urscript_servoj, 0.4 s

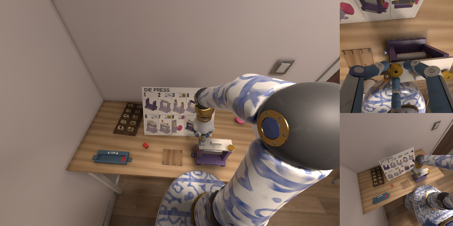R joints 3 4 14 131 -11 50 141, 360 23 168, -4 -14 -99, -54 -83 14, 34, tips 0 -25 147, 21 12 147, -22 12 146. Torso joints 583. Base. Camera 17 157 744, 65 4 -76, 7 -100 0
servoj([0.0548, 0.0664, 0.2432, 2.2805, -0.1873, 0.8697, 2.4567])
rq_move(195)
set_thumb([0.000, -0.025, 0.147])
set_index([0.021, 0.012, 0.147])
set_middle([-0.022, 0.012, 0.146])
set_torso([0.583])
set_base([0.000, 0.000, 0.0000])

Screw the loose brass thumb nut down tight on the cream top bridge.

servoj([0.0831, 0.0547, 0.2698, 2.2819, -0.1838, 0.8728, 1.5645])
set_thumb([0.000, -0.024, 0.147])
set_middle([-0.022, 0.011, 0.146])
set_base([0.000, 0.000, 0.0001])
